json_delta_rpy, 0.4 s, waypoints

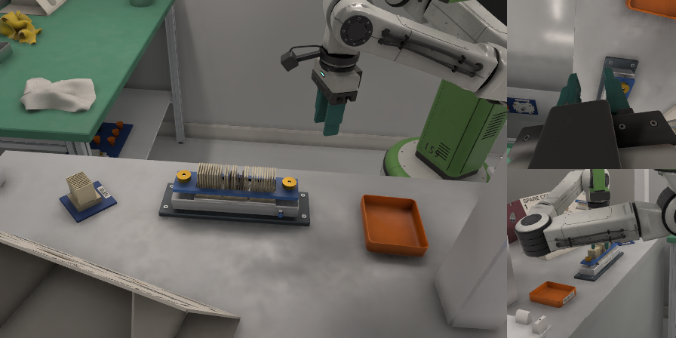R 653 190 162, 0 0 -100, 18 98 0, 36. Base. Camera 1091 725 608, -36 -67 -65, -90 43 4

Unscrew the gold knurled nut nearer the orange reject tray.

{"arm": {"position": {"x": 0.2, "y": 0.0, "z": -0.1}}, "base": {"forward": 69.2, "left": -15.2, "turn_left": 3.1}}
